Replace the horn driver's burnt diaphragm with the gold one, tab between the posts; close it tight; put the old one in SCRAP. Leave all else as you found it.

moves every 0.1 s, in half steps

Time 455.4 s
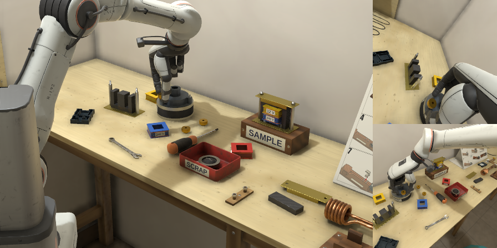C526 R482678675500600500468500595022t521536676i522597678m509562604r486557590l469556581e439585565

R501462496r500500503l501500502
R506442489500504500500r500500503l501500502
R514436477500510500500l500500502
R532454453500522500500l500499502
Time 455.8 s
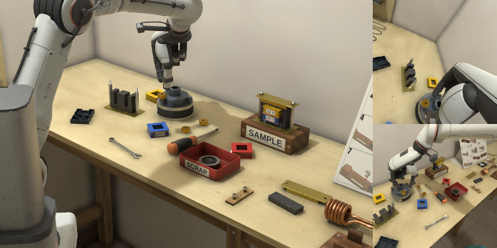C526 R485667672500600500474500597022t521536676i522597678m509562605r486557594l469556583e437583561

R549484432500534500500
R556498421499538502500
R554502423500538500500
R546522435498534499500
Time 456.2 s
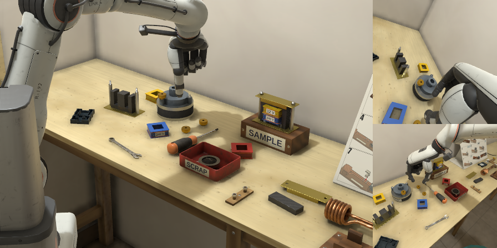C526 R496667655499600501502499600022t521536676i522597678m509562605r486557594l469555584e433577549

R535546448498526499500
R522566471498514499500
R505570491
R498558499
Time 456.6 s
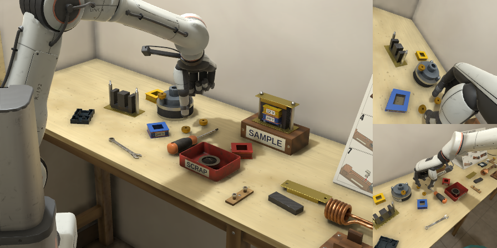C526 R500681650499600500511500599022t521536676i522597678m509562605r486557594l469555584e434577548

R498536499499500497500
R499516497
hold
hold
R500498500
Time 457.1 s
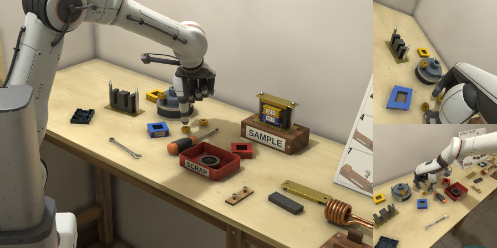C526 R500684650500600500511500599022t521536676i522597678m509562605r486557594l469555584e435577550

R500502500i499499500
R499512497t501503500i500496499r500500499
R499524497t500501501i499499500r499500500
R501530498t500503500i500495499m500500499r500500499
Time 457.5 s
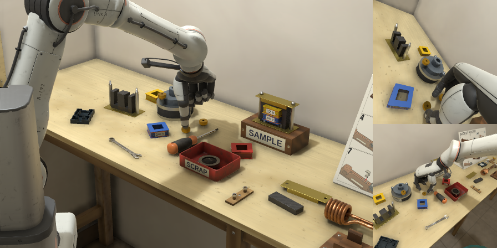C526 R500688650500600499511501599020t521538677i521596678m509562605r486557594l469555584e436578550

R499530497t500499500i500501500m499500500r500500501
R499528497
R498524499m500500501
R498512499
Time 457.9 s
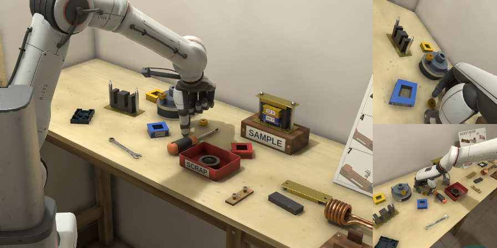C526 R500694650500600499511501599021t521537676i522596678m509562605r486557594l469555584e437579552

hold
R501498498
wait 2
R498498499
hold
R497498501
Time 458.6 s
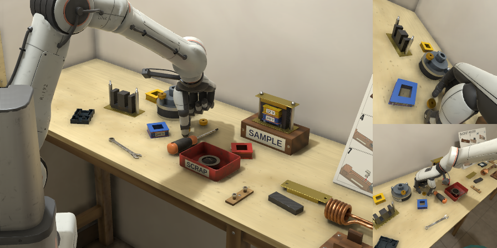C526 R500694650500600500511500599021t521537676i522596678m509562605r486557594l469555584e438579552

hold
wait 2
R499498497t500504500i499496500
hold
R499498497t500504500
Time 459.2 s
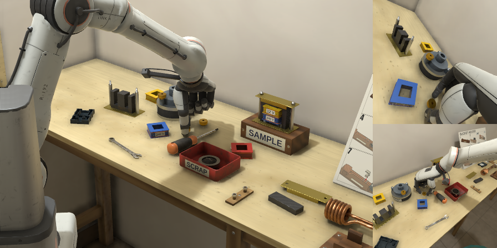C526 R500694650500600500511500599016t521540676i521593678m509562605r486557594l469555584e438579552

Rt500504500i500495500
hold
Rt500503500i501495500
Rt500503500i501495500
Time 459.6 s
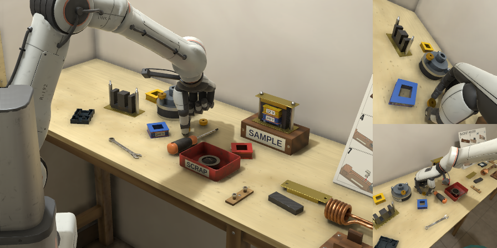C526 R500694650500600500511500599010t522544676i522589678m509562605r486557594l469555584e438579552

Rt500503500i501495500
R499496497t500501499i500498499r500500499
R499490497t500505498i500495498m500500497r500500497l501500498
R499476497t501509497i501492497m500499495r500500496l501501496
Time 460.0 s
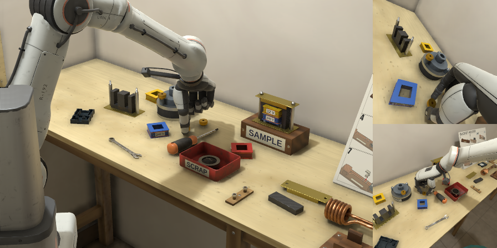C526 R500693650500600500511500599009t522544676i522587678m509562604r486557592l470555583e437579552

R500458500r500500496
R498434499i501492498m500500495r500500496l501501496
R498418499m500500495r500500496l501501497
R496406507500502500500r500500496l501501497
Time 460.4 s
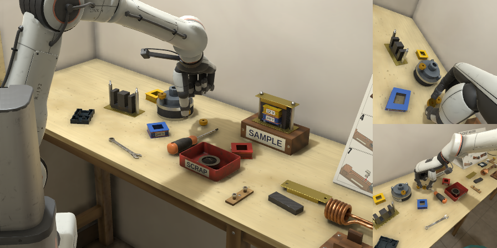C526 R500678650500600500512500599008t522545676i522586678m509562597r486557587l470557578e434577548

R493412523500506500500m500500496r500501496l500501497
R486440552500514500500m500500496r500501496l500501497
R477472581500522500500
R474492595500526500500m500500496r499501496l500501497
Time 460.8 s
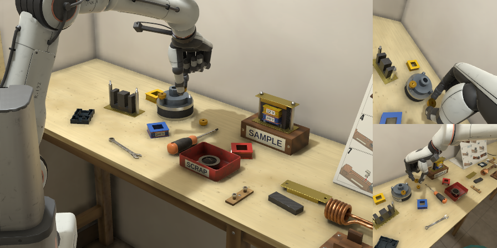C526 R497667664500600499524501597008t522545676i522586678m510562593r486558583l470558575e431577550

R475498599502528501500
R476498597503528499500m500501497r499501497l500501498
R474498597503528499500m500502498r500502498
R473500592503526499500
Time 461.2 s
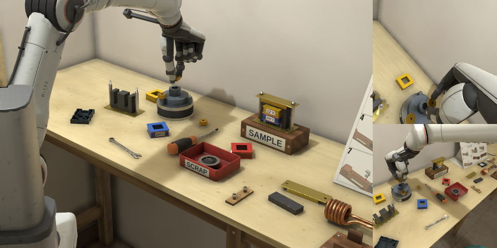C526 R492667685499600499544501590009t522545676i522586678m510563590r486559580l469559573e432582563

R479504581503522499500
R486516552503514499500
R494530519503506499500
R499534504
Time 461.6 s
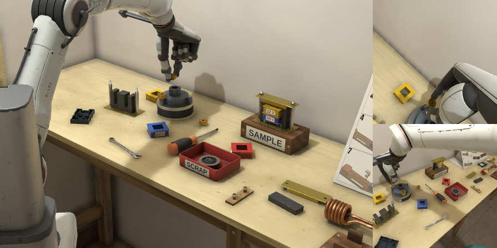C526 R490672695500600500552500585009t522545676i522586678m510564589r486560580l469559572e433587572

R498528499
R499514497
hold
hold
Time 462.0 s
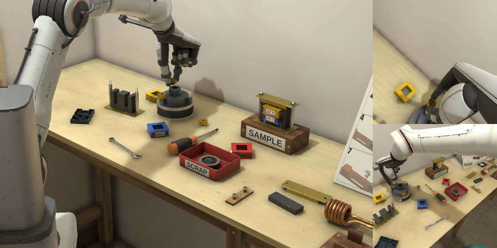C526 R490675695500600500552500585009t522545676i522586678m510564589r486560580l469559572e433588572

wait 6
R501500496
R501504496
R501504496
R499504497
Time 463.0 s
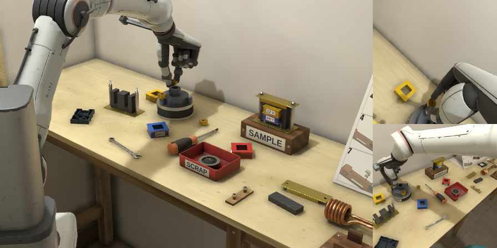C526 R490676694500600500552500585009t522545676i522586678m510564589r486560580l469559572e433588572

R500502500
hold
R501500498
R500500494
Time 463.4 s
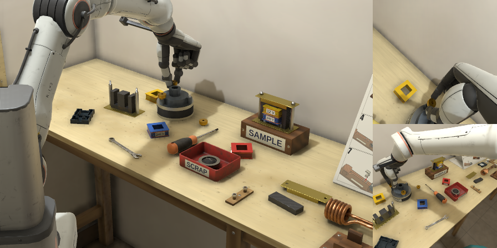C526 R491676695500600500552500585009t522545676i522586678m510564589r486560580l469559572e433588573

R498498493
R495498496
R494498500
R497500503
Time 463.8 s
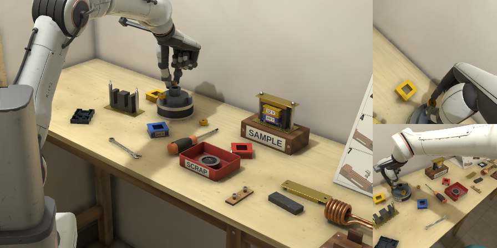C526 R490677694500600500552500585009t522545676i522586678m510564589r486560580l469559572e433588572

R500502500
hold
R501500496
hold
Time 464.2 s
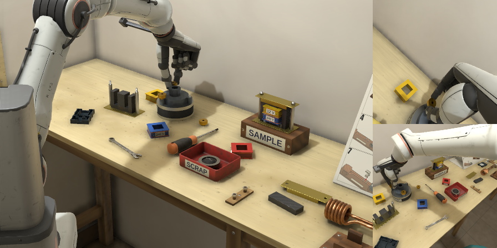C526 R490677694500600500552500585009t522545676i522587678m510564589r486560580l469559572e433588572

hold
hold
R499498497500516500500t501509498i502490497r499501500
R499500497500532500500t501510498i502489497
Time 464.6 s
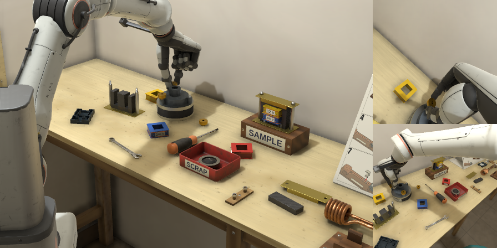C526 R490678694500600500556500583009t522545676i522587678m510564589r486560580l469559572e433588573

R499500497498546499500
R499500497498554499500
R499500497498560499500
R497500497498572499500r500501499
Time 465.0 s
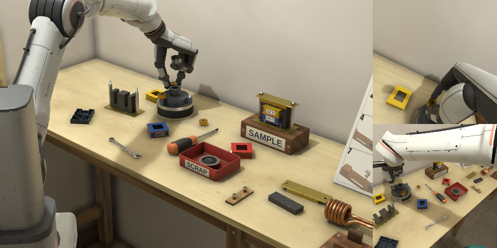C526 R490677694499600500583500555009t521545676i522587678m510564589r485560580l469559572e430590577

R499500497498580499500
R499500497498580499500
R499500497498576499500
R499502497496568499500
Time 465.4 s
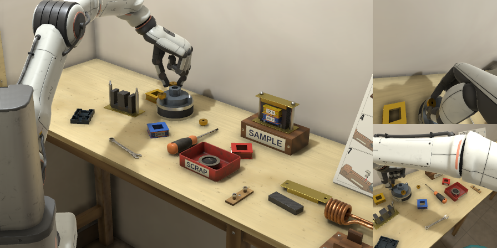C526 R490677694500600502600500499009t521545676i523586678m510564589r486561579l469559572e428601589

R499502497496560501500
R499502497497546501500
R499502497497534501500
R497502497497520501500
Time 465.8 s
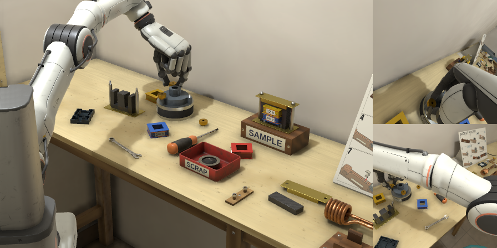C526 R490677694500600501593500464009t521545676i523586678m510564589r486561579l469559572e430619601

hold
hold
hold
R501500498500492500500t502509498i501491497
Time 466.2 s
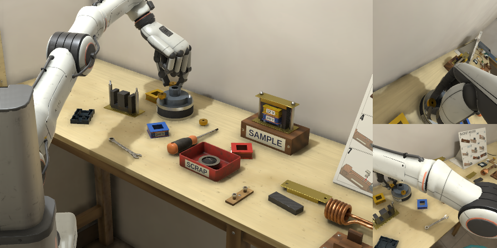C526 R490677694500600500592500461009t521545676i523586678m510564589r486561579l469559572e430622603

R501500498500482500500t501504499i500496499
R501498498500470500500t500499500i500501500
R501498498500458500500
R499498497501450498500t499499500i500502500
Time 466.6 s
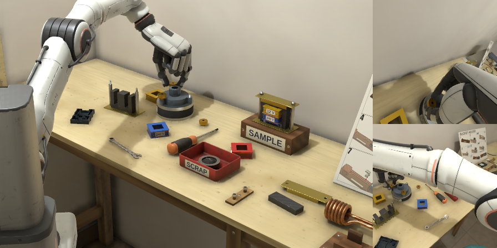C526 R491678694500600499598500482012t522543676i522587678m510564589r486561579l469559572e429610596

R499496497503444499500t499498500i500502500
R499494497503440499500t499496500i499505500m500500501r500500501l500500501
R499492497504438499500t500496500i500505500m499501505r500499502l500500504
R498494499504436501500t500498500i499504500m499500507r500497509l500499505
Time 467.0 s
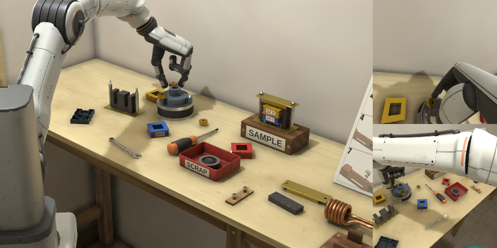C526 R490678694500600499597500526018t521539677i522592678m510564591r486561581l469559574e428595584

R501494498502436501500m499498511r500498506l501497508
R501496498503438499500r500496506l501498505
R499494497504440499500m500501505r500498505
R501494498504444501500m500500503l500500502
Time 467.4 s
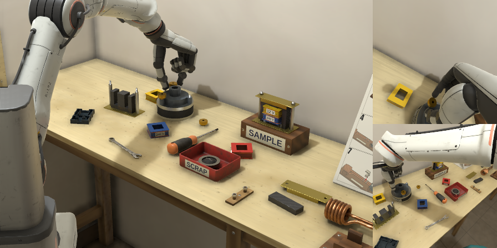C526 R490678694501600499574501568018t521539676i522594678m509562601r486556589l469557581e430589575

R503494499504454501500m500500503r500500503l500500502
R503498499502464501500m500500503r500501502l500500502
R501498498502478501500m500500503r500501502
R503498499r500501502l501499501
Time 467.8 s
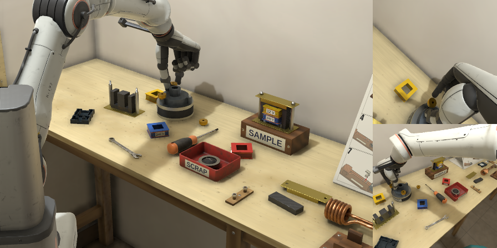C526 R490678694501600499552500585018t521539676i521594678m509562604r486557593l469557583e433588573

Rl501499501
Rl501499501
Rt500501500i500499500
Rt500505500i500495500
hold
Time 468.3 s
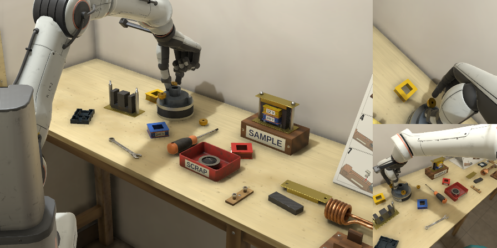C526 R490678694500600500552500585016t521540676i522593678m509562605r486557594l470556584e433588573

R497498497500502500500t500504500i500495500
Rt500504500i500495500
R498498499500502500500t500504500i500495500
Rt500499500i500498500
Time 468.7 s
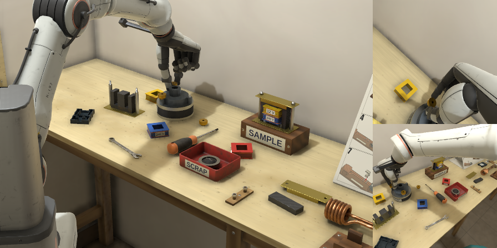C526 R490678694500600500553500585010t521544677i522589679m509562606r486557594l470556584e433588573

R499498497500512500500t501504498i501494498m500500499r500500499
R499498497500528500500t501510497i501490497m500499495r500500496l500500496
R499498497500542500500t501513497i502487496l501501496
R499498497500552500500m500500495r500500496
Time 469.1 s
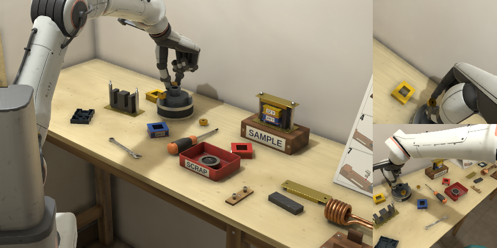C526 R490678694499600500568500573008t520545676i522587678m509561602r486557591l470556581e431588574

R499498497500560500500t502512497m500500495r500500496l501501496
R499498497498570499500r500500496
R499498497498578499500m500500496r500501496l500501497
R499500497499580497500m500500496r500501496l500501497
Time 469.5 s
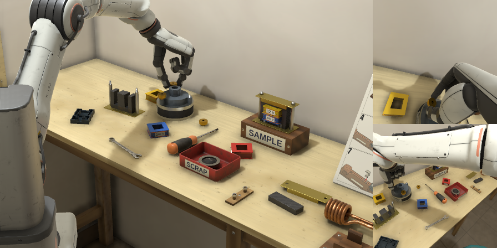C526 R490678694499600501595501530008t520546676i522587678m509562597r486557586l470557577e429594582

R501498498496578499500
R501498498496570499500t503512497m500500496r499501496l500501497
R501500498498560499500m500500496l500501497
R501498498498548499500
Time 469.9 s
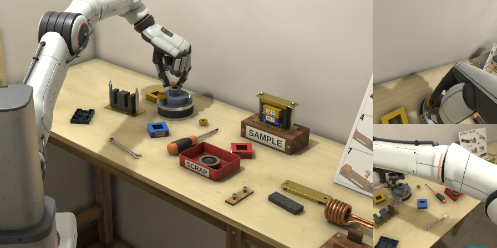C526 R490678694500600501598500478008t520545676i522586678m509562592r486558582l469559574e429609596

R501500498497536501500m500501497r500502498
R499500496497522501500
hold
Rt504513497m500501500r499502499
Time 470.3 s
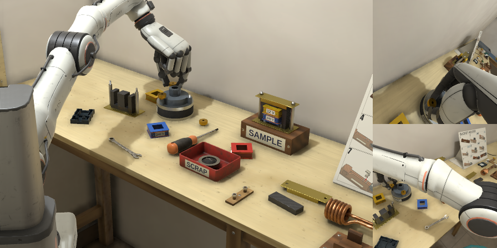C526 R490678694500600501592500461008t520545676i522586678m510563589r486560580l469559572e430622602

Rt504510498i501492498
Rt503506499i500496499
R501498498m500500501r500500501l501500501
R501498498500498500500t501504499i500497499l500500501
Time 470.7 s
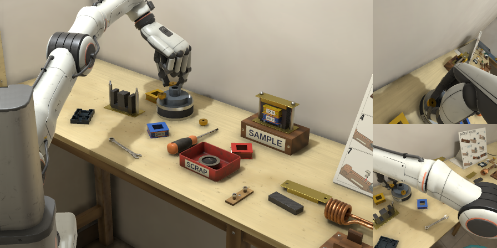C526 R490678694500600500592500461010t522544677i522587678m510564589r485561580l469559572e431622603

R501498498500490500500t500501500i500499500r500500499l500500501
R501498498500480500500t500499500i501500500m500500499r500500499l500500499
R501498498501468498500t500499500i500501500
R499496497501456498500t500499500i500502500
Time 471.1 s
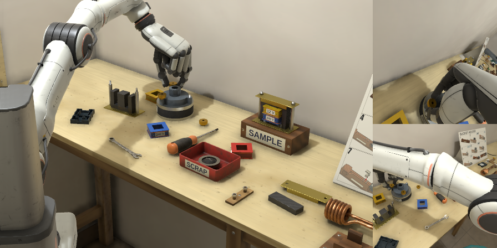C526 R491678694500600499597500475012t522542677i522588678m510563589r486561580l468559572e429613598

R497494497502450501500t500499500i499503500
R498494499502444501500t500496500i500505500m500500503r500499502l501499502
R498494499503438499500t500497500i500504500m500499506r500496505l502496504
R499494497504436499500i500503500m500496508r500498508l501497507
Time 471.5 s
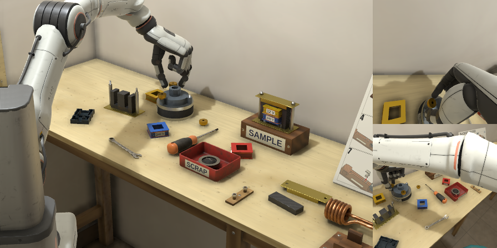C526 R490678694500600498599500517018t521539677i522593678m510563592r486559582l469557574e428598586

R499494497504436499500m499499510r500499505l501499505
R499496497504436499500m499501506r500500503l501500503
R499496497502438501500m499500505r500500503l501500502
R499494497502442501500m500500503l500500502
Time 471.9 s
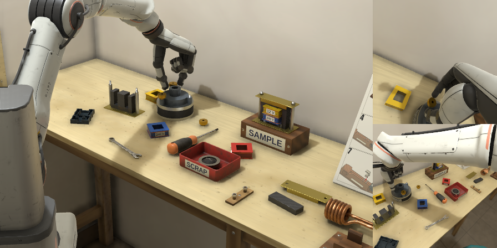C526 R490678694500600498579501561018t521539677i522594678m509562601r486558588l470556580e430590576

R500494500504444501500i499500500m500500503r500500503l500500502
R503496499504456501500m500501503r500500503l500500502
R503498499504468499500m500501503r500500503l501500502
R499500497502482501500r500500503l501500503
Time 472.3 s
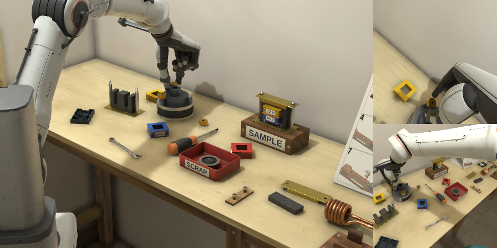C526 R490678694501600500554500584018t521539677i521595678m509561604r486558592l469556582e433588573

R501498498r500499502
R501496498502500501500
hold
hold
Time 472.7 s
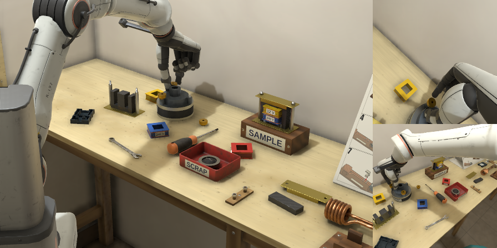C526 R490678694501600500552500585018t521539677i521594678m509562605r486557594l470555585e433588572

R498498499t500504500i500496500
Rt500506500i501494500
Rt500506500i501493500
R499498497500502500500t500506500i501493500
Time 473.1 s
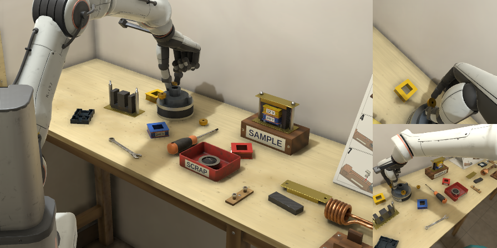C526 R490678694500600500553500585010t522544677i522589679m509562605r486557594l470555585e433588572

Rt500502500i500494500
R499498497500504500500t500504499i500495499
R499498497499518502500t501508497i501491497m500500496r500501497l500500497
R499500497499532502500t501513496i502487495m500499495r500500496l501500496
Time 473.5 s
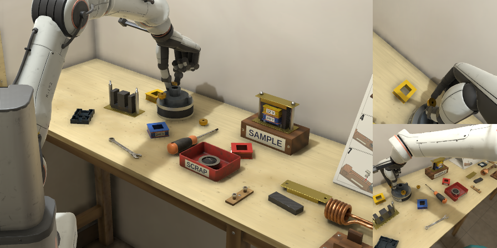C526 R490678694499600500561500580008t521546677i522587679m509562603r486557592l470556583e432588573

R499500497500546500500r500500496l501501496
R497498497498554499500m500500495r500500496l501501496
R499498497498562499500m500500495r500500496l501501496
R498498499498572499500r500501496
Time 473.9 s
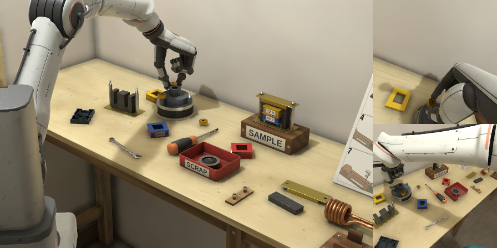C526 R490678694499600501588501547007t521546677i522587678m509562597r486557587l470557578e430590577

R498498499498578499500m500500496r500501496l500501497
R499498497498580499500m500500496r500501496l500501497
R499498497498576499500
R501498498496568499500m500500496r499501497l500501497
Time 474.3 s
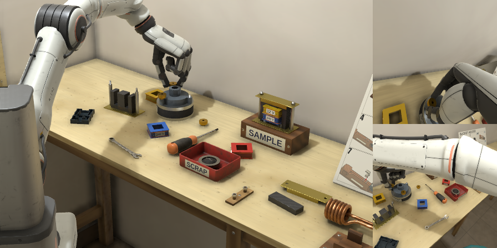C526 R490678694500600501600500491008t521545677i522587678m509562593r486558583l470558575e428602590

R501498498496558499500
R499498497498544499500m500501497r499502498l500501498
R499498497497530501500
R499500497497516501500t503513497m500502499r500502498
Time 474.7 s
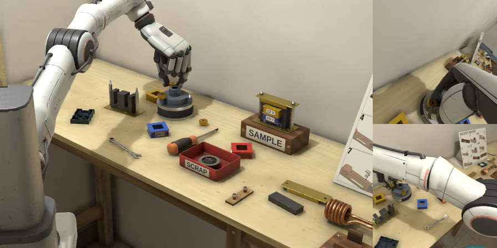C526 R490678694500600501592500462008t520545677i522586678m510563590r486560580l469559572e430619601

hold
R499498496
hold
hold
hold
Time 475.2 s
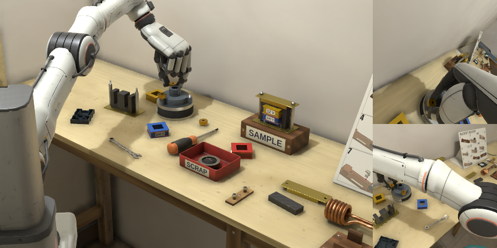C526 R490678694500600500592500461009t521545677i522586678m510564589r486561579l469559572e430622603

R501498498500494500500t502507498i501494498
R501498498500484500500t499500500i500500501
R501496498500468500500t500499500i500501500
R500496500501456498500t500499500i500502500
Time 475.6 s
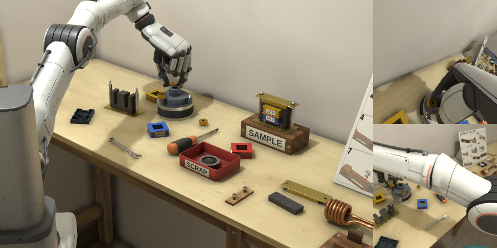C526 R490678694500600499597500474011t521544677i522588679m510564589r486561579l469559572e430614598

R499496497503452499500t500498500i500502499
R497494497503446499500t499498500i499503500
R499494497503440499500t499495499i499505500m500498504r500500504l500498505
R499494497502438501500t500496499m500499505r500498505l500498504
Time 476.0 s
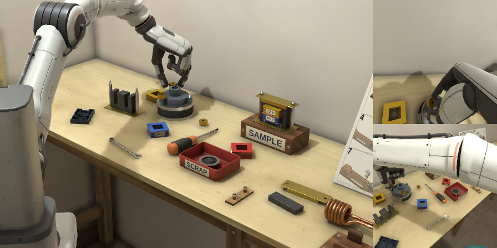C526 R490677694501600499599500514016t521541677i522591678m510564590r486560580l469558573e428598587

R499496497504436501500t501498500m499498510r500497510l501498508
R499494497504436499500t501500500m499500507l501499505
R499496497504438499500r500500505
R499496497502440501500m500500503r500500503l500500502
